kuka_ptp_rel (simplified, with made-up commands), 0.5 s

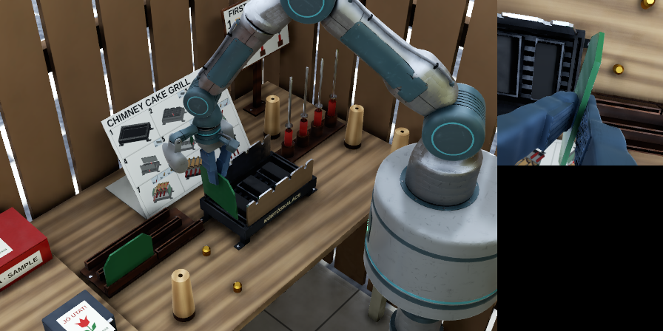R joints -7 45 102 -2 37 37, 562 56 200, -8 -3 -100, 48 87 -6, 4. Torso joints 318. Base. Camera -3 1202 1325, 29 -70 -65, -92 -38 0

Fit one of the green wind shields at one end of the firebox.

PTP_REL {A1 0.77, A2 1.79, A3 0.80, A4 -1.01, A5 -2.05, A6 -6.68}
GRIP(0.0)
